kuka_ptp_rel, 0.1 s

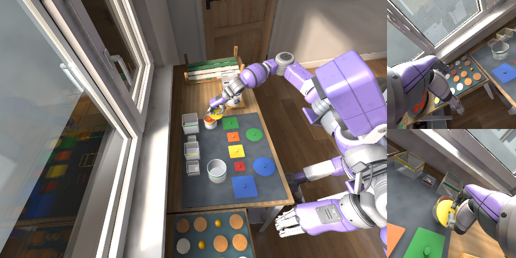R joints 148 76 -113 106 -111 57 -136, 565 -374 99, 3 0 -100, 99 -12 3, 4, tips 17 33 106, 19 60 108, 6 45 63, -10 42 56. L joints 157 71 -67 120 97 -106 50, 407 271 338, 0 0 -100, -100 0 0, 96, tips 15 12 123, 21 -106 124, 4 -106 125, -13 -107 122. Torso joints 284. Base. Camera 626 380 915, 8 -63 -77, -99 5 -13

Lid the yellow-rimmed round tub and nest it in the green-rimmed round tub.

R: PTP_REL {A1 -0.80, A2 -1.76, A3 0.38, A4 -2.29, A5 0.24, A6 -0.52, A7 0.49}
R: GRIP(0.0)
